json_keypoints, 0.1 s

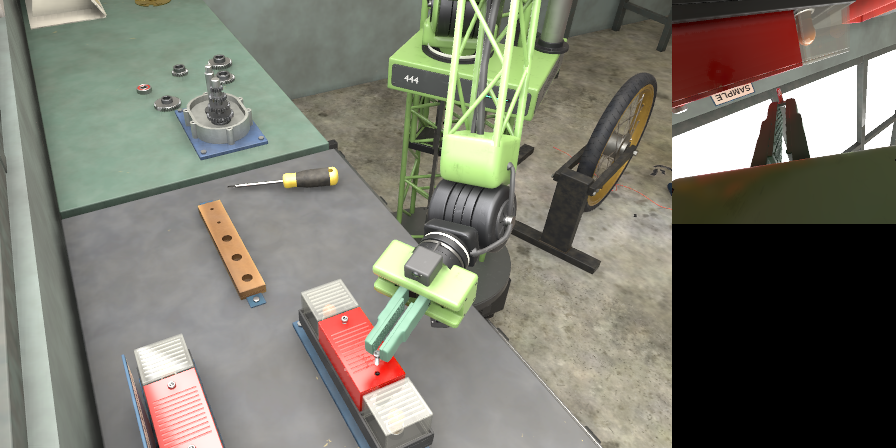R 1041 231 1055, 98 -12 -16, 12 99 0, 7. Base. Camera 1406 381 1566, -68 -36 -64, -47 88 0
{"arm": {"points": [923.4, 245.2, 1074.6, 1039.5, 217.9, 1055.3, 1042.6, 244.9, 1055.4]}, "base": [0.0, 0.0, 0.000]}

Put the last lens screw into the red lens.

{"arm": {"points": [922.9, 245.4, 1062.5, 1039.4, 222.0, 1043.3, 1041.7, 242.4, 1043.3]}, "base": [0.0, -0.1, 0.000]}
